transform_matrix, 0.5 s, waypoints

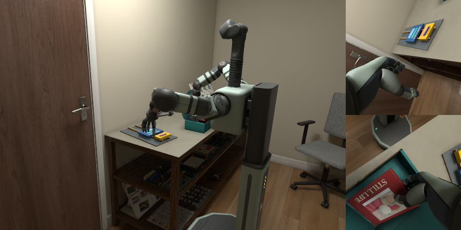R 437 -371 867, 6 -67 -74, -6 74 -67, 23, tips 13 25 104, 18 61 105, 3 60 106, -11 62 101. L 406 251 946, 0 0 -100, -90 43 0, 66, tips 12 0 105, 18 -78 105, 4 -78 105, -11 -79 102. Base. Camera -354 1189 1413, 53 -80 -29, -83 -56 2
right matrix: -0.996 -0.061 0.059 0.437 -0.084 0.739 -0.669 -0.371 -0.003 -0.671 -0.741 0.867; gripper: 0.023; thumb: 0.013 0.025 0.104; index: 0.018 0.061 0.105; middle: 0.003 0.060 0.106; ring: -0.011 0.062 0.101
left matrix: -0.426 -0.905 -0.003 0.406 -0.905 0.426 -0.004 0.251 0.005 0.001 -1.000 0.946; gripper: 0.066; thumb: 0.012 0.000 0.105; index: 0.018 -0.078 0.105; middle: 0.004 -0.078 0.105; ring: -0.011 -0.079 0.102
base: 0.000 0.000 0.000

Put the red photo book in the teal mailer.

right matrix: -0.996 -0.068 0.050 0.437 -0.085 0.822 -0.563 -0.373 -0.003 -0.565 -0.825 0.842; gripper: 0.039; thumb: 0.012 0.014 0.105; index: 0.018 0.067 0.106; middle: 0.003 0.068 0.105; ring: -0.011 0.070 0.102
left matrix: -0.426 -0.905 -0.003 0.406 -0.905 0.426 -0.003 0.251 0.004 0.001 -1.000 0.947; index: 0.018 -0.079 0.105; middle: 0.004 -0.079 0.105
